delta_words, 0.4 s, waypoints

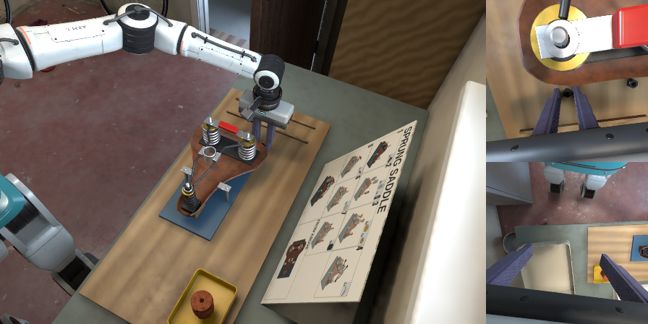R -385 481 163, 0 100 0, 61 0 79, 128. L 72 840 663, 0 100 0, -90 0 44, 24. Base. Camera 870, 2 81 58, 100 -2 0

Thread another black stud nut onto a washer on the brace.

R right 0 L right 0 tipaway 0 close 24 B500500500
